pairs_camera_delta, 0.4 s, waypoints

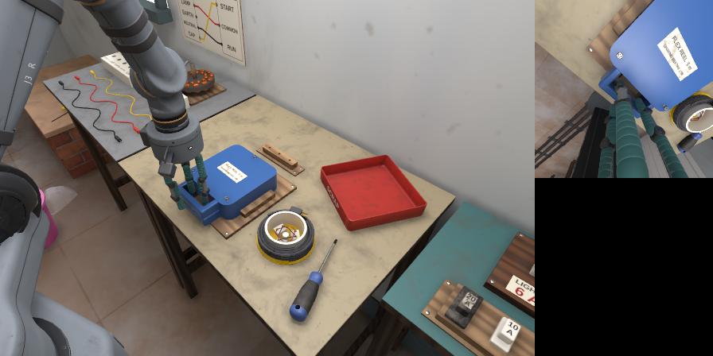R -174 44 744, 3 74 67, 73 -48 49, 47. Base. Camera 594, -4 -73 -68

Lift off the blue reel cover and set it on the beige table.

position x=+0 y=+4 z=+4 rotation rx=+0.2 ry=-0.1 rz=+0.2 grip=-39
